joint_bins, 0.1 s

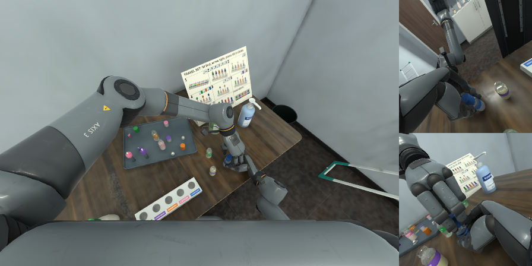R joints -24 25 -24 88 -35 23 117, 409 -139 39, 24 89 -40, 97 -26 0, 21, tips 16 25 124, 25 63 126, 6 63 125, -14 43 57. L joints 81 11 -115 59 -31 52 71, 407 -133 90, 2 2 -100, 77 63 3, 36, tips 17 -21 124, 26 -73 125, 6 -73 124, -13 -40 66. Torso joints 736. Base. Head 0 57. Camera 120 -1 727, 55 0 -84, 0 -100 0

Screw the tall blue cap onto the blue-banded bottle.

128 128 128 128 128 128 128 18 128 128 128 128 128 128 128 128 128 128 128 128 131 138 124 149 128 93 161 94 128 128 128 128 128 128 128 128 128 128 128 128 128 128 128 128 128 128
